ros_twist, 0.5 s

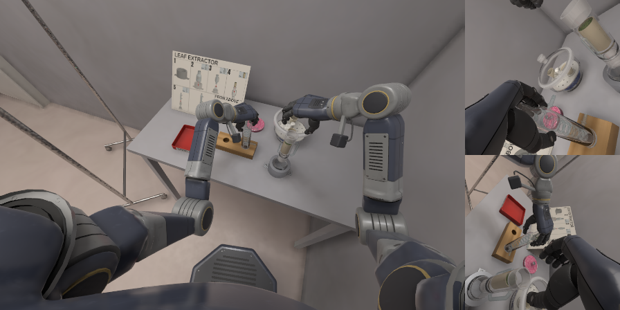R 525 -142 290, 30 0 -95, 41 90 13, 60, tips 15 9 125, 21 85 126, 4 84 126, -12 82 122, -27 83 110. L 614 18 175, 33 -7 -94, -56 79 -26, 39, tips 15 -18 125, 21 -73 126, 4 -71 126, -12 -73 121, -28 -76 109. Base. Camera 105 9 705, 56 8 -83, 14 -99 0

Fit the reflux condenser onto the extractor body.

right_twist: {linear: {x: 0.067, y: -0.170, z: 0.005}, angular: {x: -0.04, y: -0.06, z: -0.21}}
right_gripper: {position: 0.060}
right_thumb: {thumb_x: 0.000, thumb_y: 0.000, thumb_z: 0.000}
right_index: {index_x: 0.000, index_y: 0.000, index_z: 0.000}
right_middle: {middle_x: 0.000, middle_y: 0.000, middle_z: 0.000}
right_ring: {ring_x: 0.000, ring_y: 0.000, ring_z: 0.000}
right_little: {little_x: 0.000, little_y: 0.003, little_z: 0.001}
left_twist: {linear: {x: 0.000, y: 0.000, z: 0.000}, angular: {x: 0.00, y: 0.00, z: 0.00}}
left_gripper: {position: 0.020}
left_thumb: {thumb_x: 0.002, thumb_y: -0.042, thumb_z: -0.010}
left_index: {index_x: -0.002, index_y: 0.021, index_z: -0.005}
left_middle: {middle_x: 0.002, middle_y: 0.010, middle_z: -0.003}
left_ring: {ring_x: 0.000, ring_y: 0.014, ring_z: 0.000}
left_little: {little_x: 0.000, little_y: 0.017, little_z: 0.000}
cmd_vel: {linear: {x: 0.000, y: 0.000}, angular: {z: 0.000}}
